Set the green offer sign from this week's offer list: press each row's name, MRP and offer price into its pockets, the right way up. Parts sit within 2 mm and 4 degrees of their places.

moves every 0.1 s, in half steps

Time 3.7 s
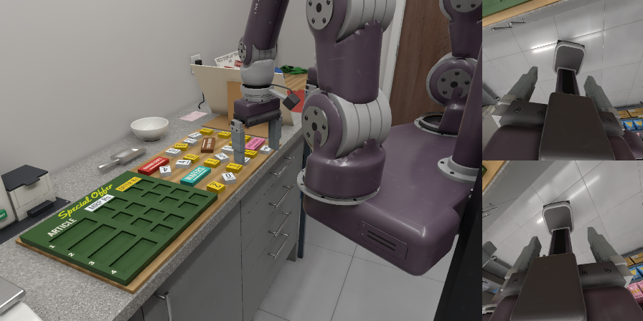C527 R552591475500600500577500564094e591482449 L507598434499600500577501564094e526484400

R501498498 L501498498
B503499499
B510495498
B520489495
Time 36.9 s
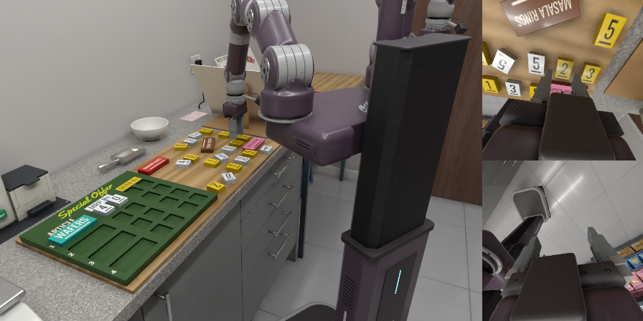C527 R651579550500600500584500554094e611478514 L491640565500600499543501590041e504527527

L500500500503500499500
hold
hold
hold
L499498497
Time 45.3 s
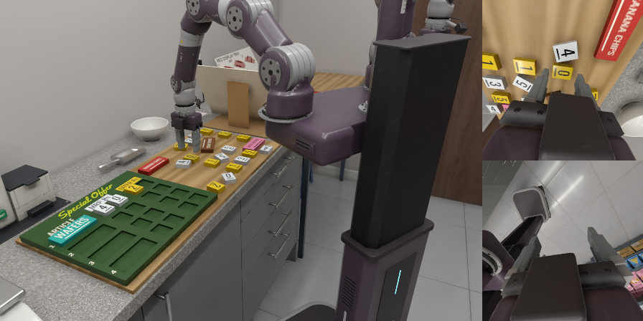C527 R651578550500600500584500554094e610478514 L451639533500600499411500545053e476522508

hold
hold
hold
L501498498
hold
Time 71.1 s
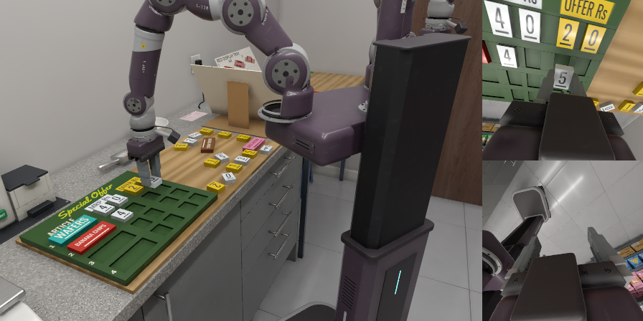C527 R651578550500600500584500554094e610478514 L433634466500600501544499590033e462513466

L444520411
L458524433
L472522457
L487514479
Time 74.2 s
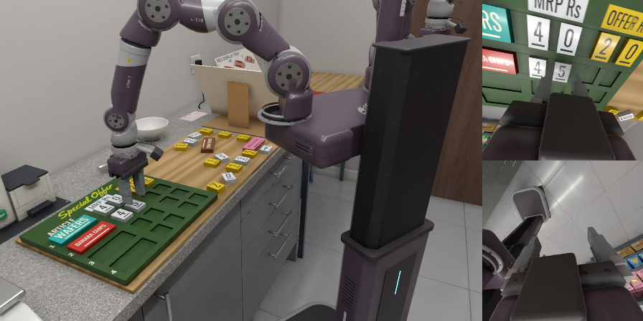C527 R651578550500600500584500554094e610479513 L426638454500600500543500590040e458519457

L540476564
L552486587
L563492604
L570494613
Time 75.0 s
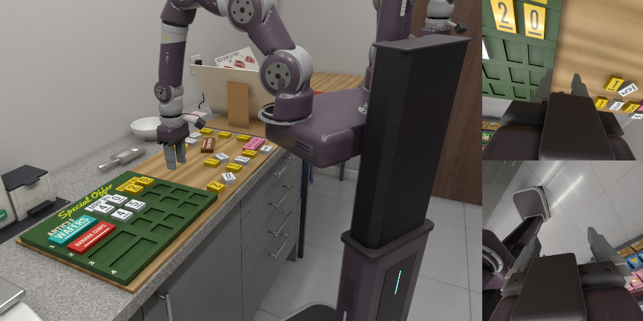C527 R651578550500600500584500554094e609479513 L449634496499600499543501590040e471512486

L573500615
L572500616
L572500616
L572500616
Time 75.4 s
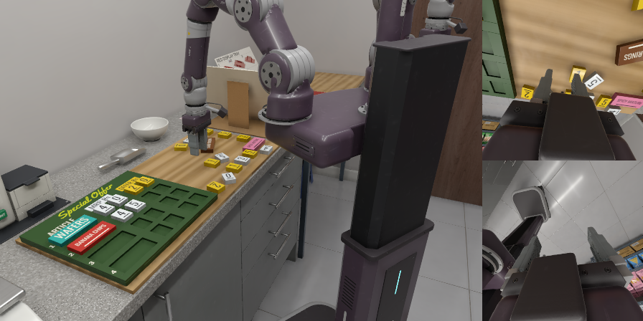C527 R651578550500600500584500554094e609479513 L463634520499600499543501590040e483513503

L572500616
L572500616
L571498615
L571500615501502498500
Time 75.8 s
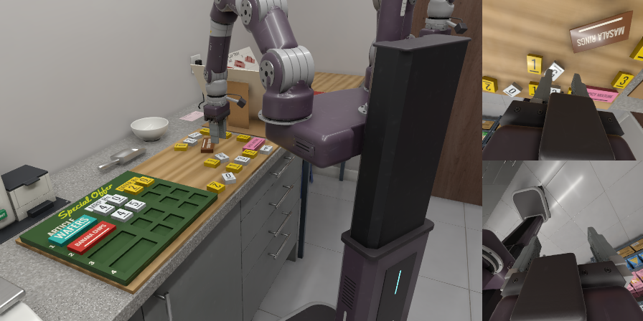C527 R651578550500600500584500554094e609479513 L477634545499600499543501590040e495516516

L571502615
L571508615
L566514603
L556520589
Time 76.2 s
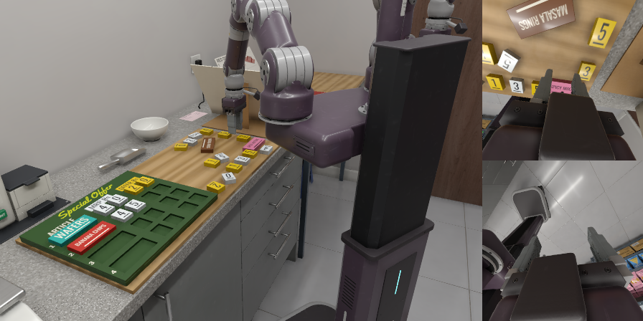C527 R651578550500600500584500554094e610479513 L491636568499600499544502590040e505526527

L541524566
L527524542
L513516521
hold
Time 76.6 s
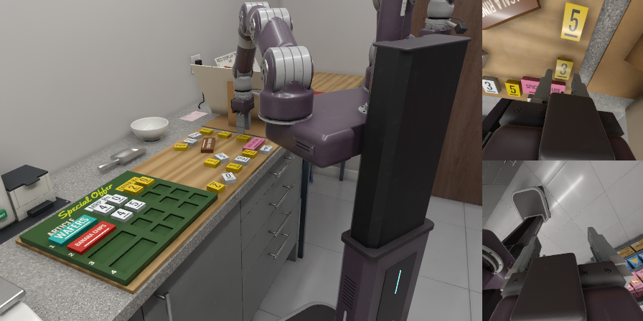C527 R651579550500600500584500554094e610479513 L497640579499600499544501590040e509534532

hold
hold
hold
L499498497
L497506496
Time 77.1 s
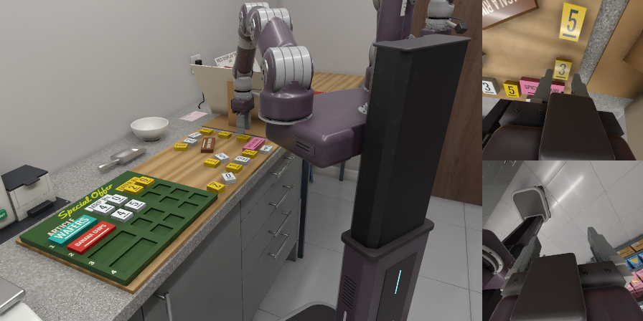C527 R651578550500600500584500554094e610479513 L497640579500600500544500590040e509534532

L495522497
L495534497
L497532498
L499522497
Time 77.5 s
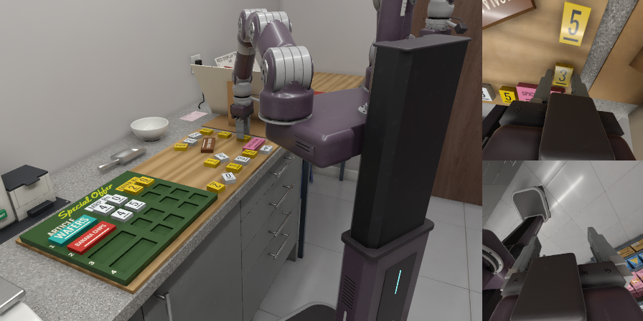C527 R651578550500600500584500554094e610479513 L496646579500600499544501590040e509539533

L499510497
L499500497503500499460
hold
L499498497500500500500
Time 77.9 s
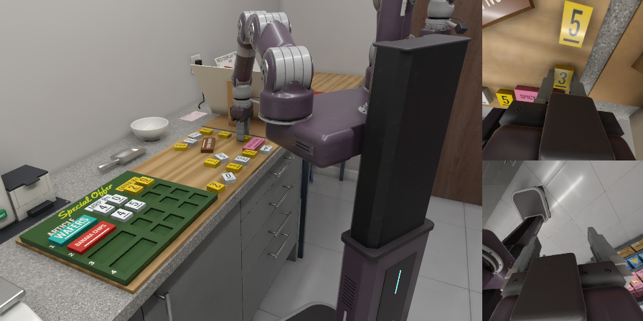C527 R652578550500600500584500554094e610479513 L496647579500600500544500590033e508540533

hold
L501484498
L500462500
L494444490
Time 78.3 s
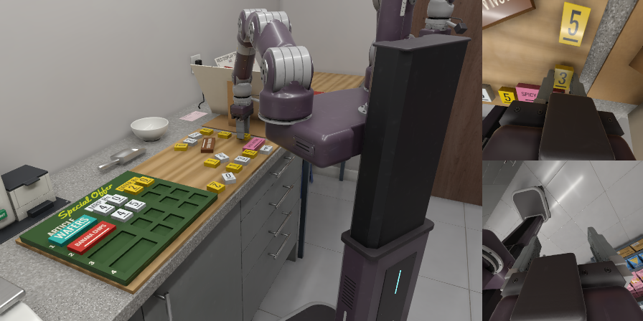C527 R651579550500600500584500554094e610479513 L496644579500600500544500590033e509538532

L485442473
L469450448
L453468423
L440480402
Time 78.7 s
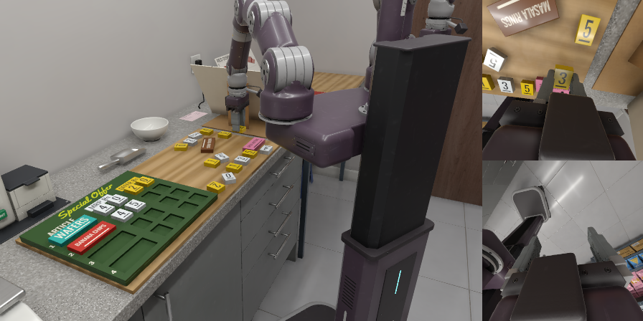C527 R652579550500600500584500554094e610479513 L491635570500600501544499590033e505525526

L432488388
L429492385
L429496382
L430498383
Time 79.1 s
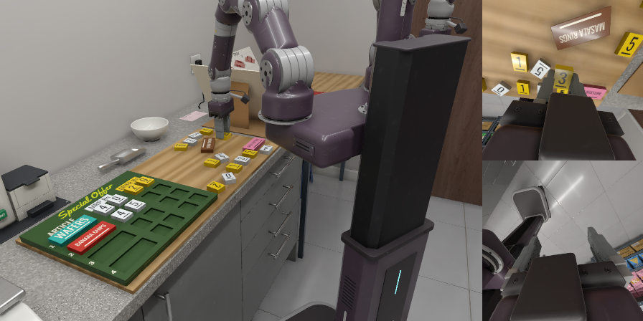C527 R651578550500600500584500554094e610479513 L477633546500600501544499590033e495516515

L430498383
L429498382
L429500382
L429500385
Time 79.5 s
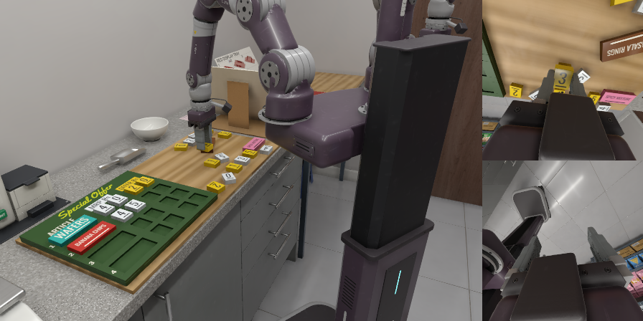C527 R651578550500600500584500554094e610479513 L463633522501600501544499590033e483512502

L430500383
L430500383
L429500385
L429502385499500502500
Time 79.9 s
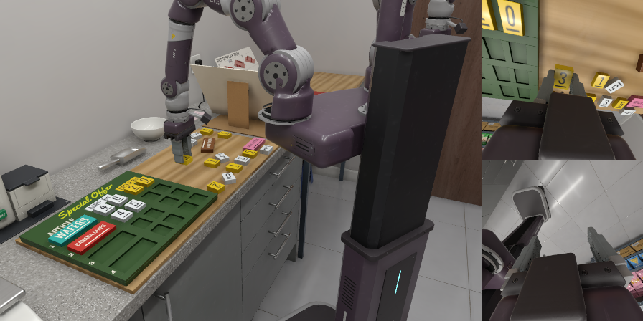C527 R651578550500600500584500554094e610479513 L450633498501600501544499590033e472512487

L429504385
L434510389
L441516400
L454522422
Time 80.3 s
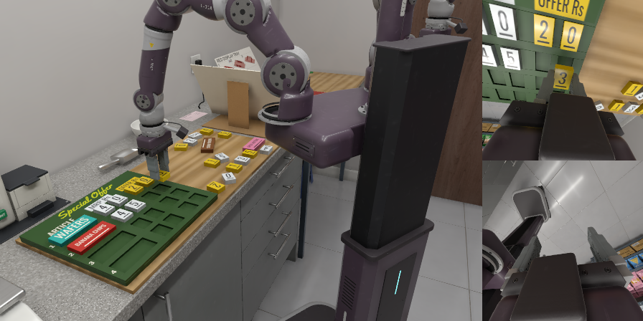C527 R651578550500600500584500554094e610479513 L437635476501600501544499590033e464515471

L467524445
L482518467
L493508484
hold
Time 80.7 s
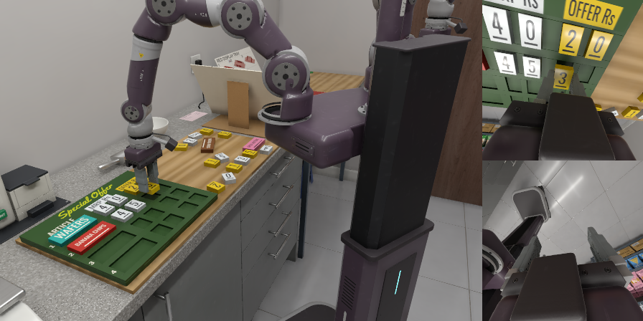C527 R651578550500600500584500554094e610479513 L432639467500600500544500590033e461519465

L502500501
hold
hold
L502510501
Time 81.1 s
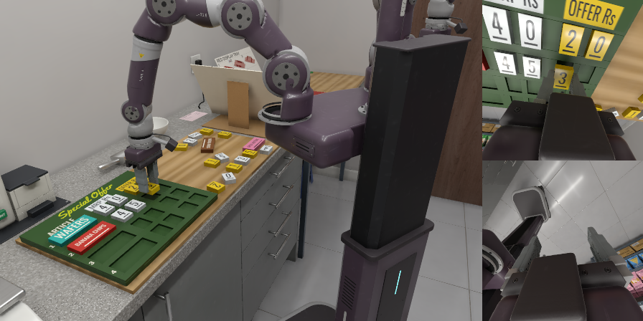C527 R651578550500600500584500554094e610479513 L432639468500600500544500590033e461519465

L503522504
L503524504
L502518501
L503514499
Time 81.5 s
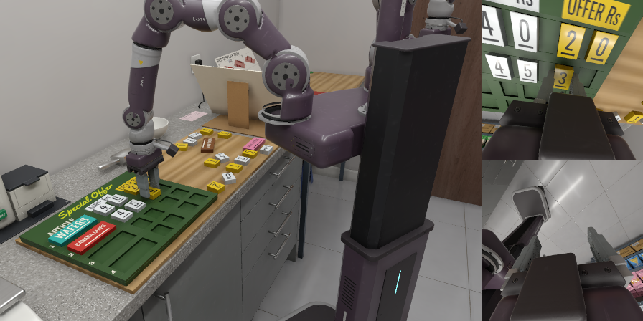C527 R651578550500600500584500554094e610479513 L432644468500600500544500590033e459523466

L503512499
L502508501
hold
hold
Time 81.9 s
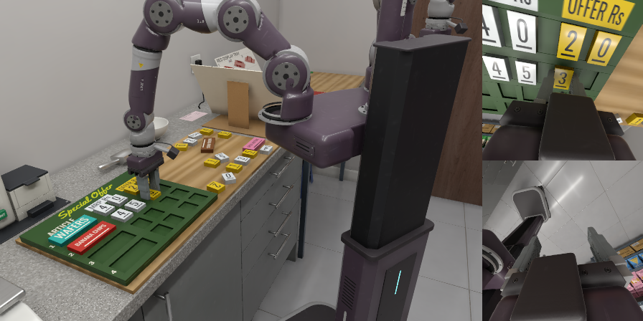C527 R651578550500600500584500554094e610479513 L432645468500600500544500590033e458524466

hold
L500504500500498500514
L500504500500498500507
L500500500
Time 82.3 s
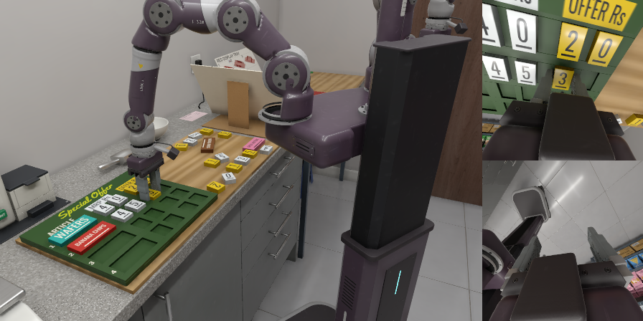C527 R651578550500600500584500554094e610479513 L432645468500600500543500590040e458524466

hold
L500486500
L500460500
L501446510502504501500
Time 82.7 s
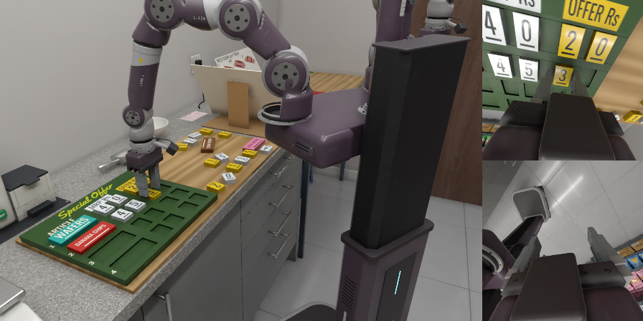C527 R651578550500600500584500554094e610479513 L432640468500600500544500590040e459521466

L507452529500512500500
L508468559500522500513
L509482590500534500500
L511490616501544498500
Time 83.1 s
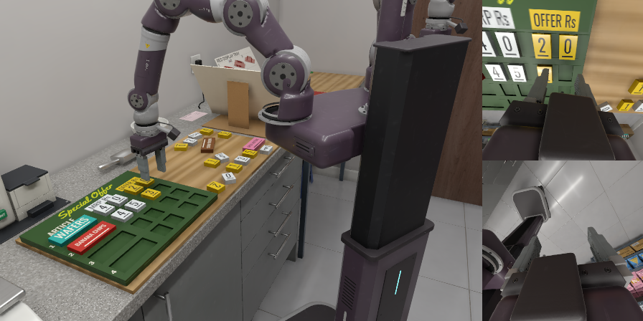C527 R651578550500600500584500554094e610479513 L433635482499600500560501580053e464516473

L513494631501550498500
L515496637501552498500
L517498638502552501500
L517498638503552499500
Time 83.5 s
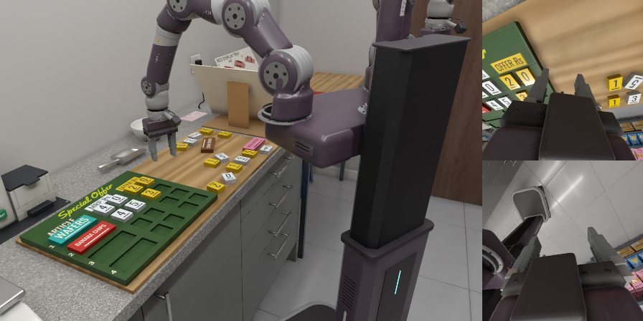C527 R651578550500600500584500554094e609479513 L435634511500600499585501553053e468518491

L517500638503554499500
L516502640503554499500
L516506640503554499500
L513510631503550499500
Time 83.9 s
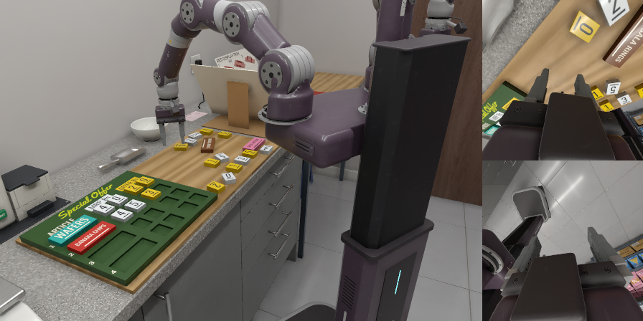C527 R651578550500600500584500554094e610479513 L437635540500600499598500517053e472527506

L512518617503544499500
L512522594504536500500
L509526565503526502500
L505520537503516502500
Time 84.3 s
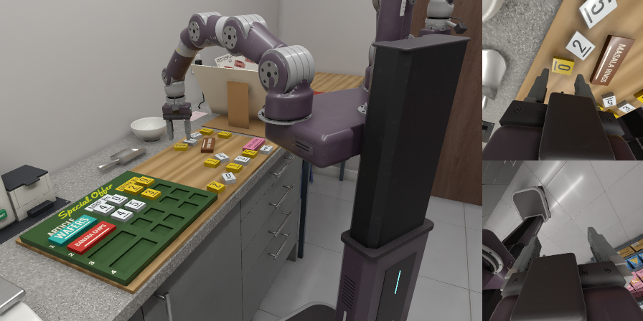C527 R651578550500600500584500554094e610479513 L439639557500600499600500494053e475539516

L501510514
hold
hold
hold
hold
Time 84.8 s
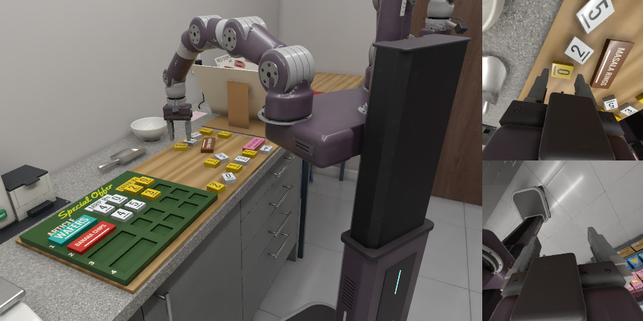C527 R651578550500600500584500554094e610479513 L439640558500600500600500493053e476541517

hold
L499498497
hold
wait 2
L499514497
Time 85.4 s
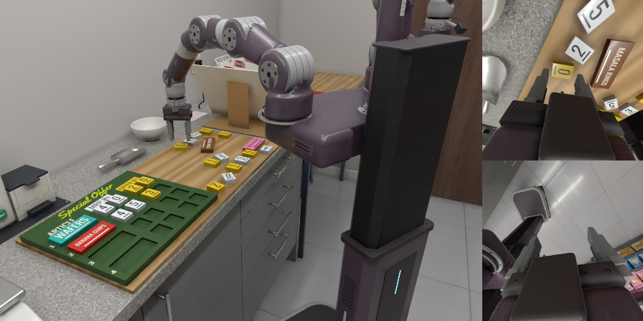C527 R651578550500600500584500554094e610479513 L438640558500600500600500493053e475541517

L499530497
L499536497
L501528498500500500500
L501516498
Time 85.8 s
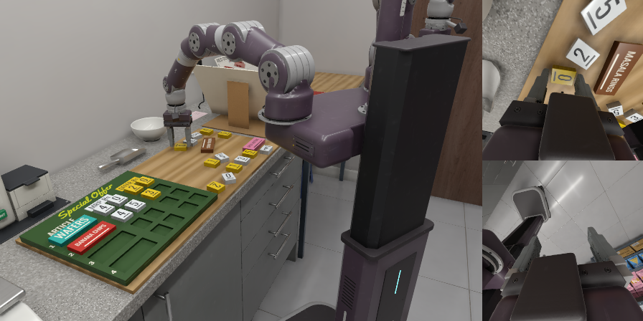C527 R651578550500600500584500554094e610479513 L438647558500600500600500493053e475547518

L502504497500500500460
L501498498500500500460
L501498498500500500460
L500498500500500500490
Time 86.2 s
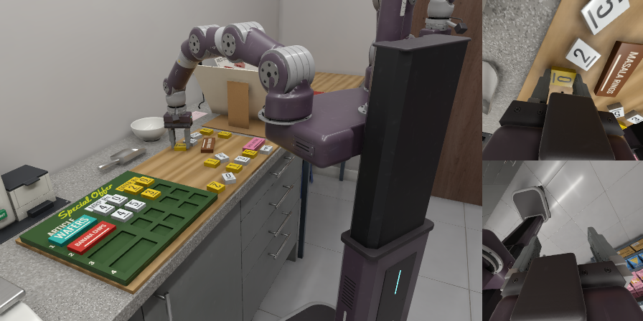C527 R651578550500600500584500554094e610479513 L438648558500600500600500493045e475548518

L500494500502500501490
L501474498502500501490
L500450496500498500500
L500442484498488499500
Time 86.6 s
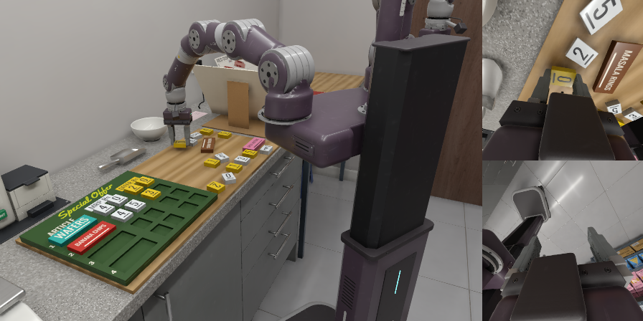C527 R651578550500600500584500554094e610479513 L438643558499600501600501493045e475543517

L501446470498472499500
L499460449498450499500
L497474427498430499500
L496486413498418499500
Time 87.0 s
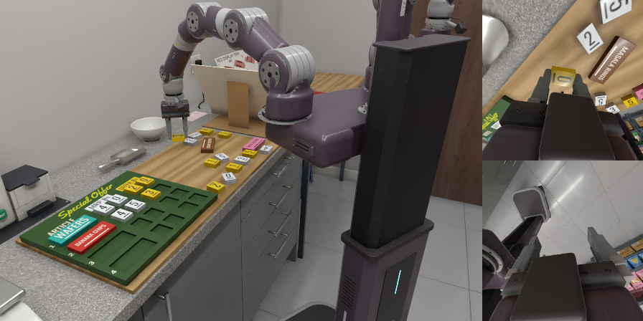C527 R651578550500600500584500554094e610479513 L438634549499600500596501526045e475531512

L496490408498412499500
L497494407498408499500
L497496407498406499500
L497498404498406499500
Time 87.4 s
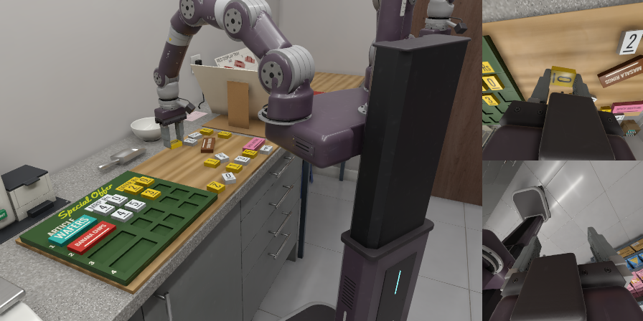C527 R651578550500600500584500554094e610479513 L438633530500600500561500579045e472523503

L497498404498408499500
Re500502500 L498498405498408499500e482472455
L497498407498408499500
L496498406498406499500
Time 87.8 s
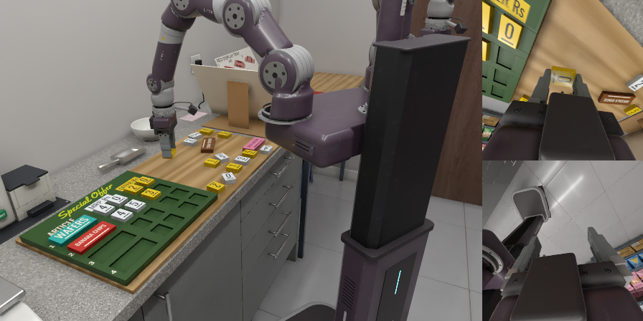C527 R651578550500600500584500554094e610480513 L438633511500600500498500600045e469517493

L496500406497408501500
L498502405497408501500
L498506409499410502500
L499512417500416500500
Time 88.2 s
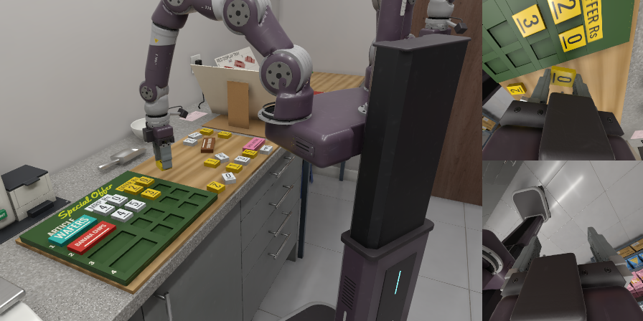C527 R651578550500600500584500554094e609480513 L438634491500600501437499578045e466515481

L497518427498428499500
L499522444498446499500
L500522463497464501500
L501514482499482502500
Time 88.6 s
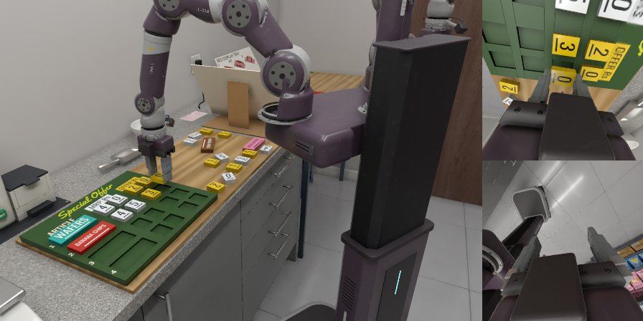C527 R651578550500600500584500554094e610480513 L438638480500600500411500546045e463517474

hold
hold
hold
hold
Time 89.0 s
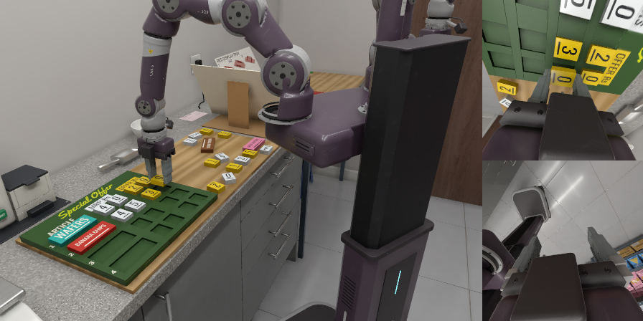C527 R651578550500600500584500554094e609480513 L438639479500600500410500544045e463517474

L502512501
L503522502
L503524502
L500518500
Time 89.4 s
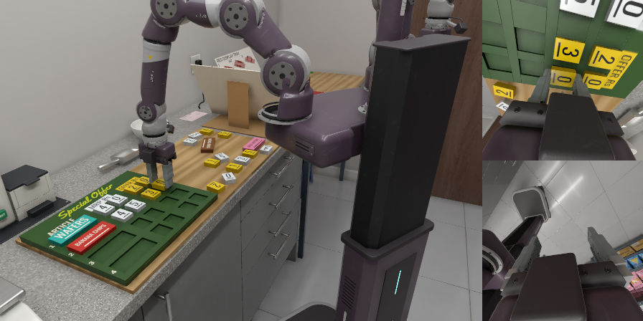C527 R651578550500600500584500554094e609480513 L438643479500600500410500544045e461520474

L500514500
L503512499
L501508498
hold
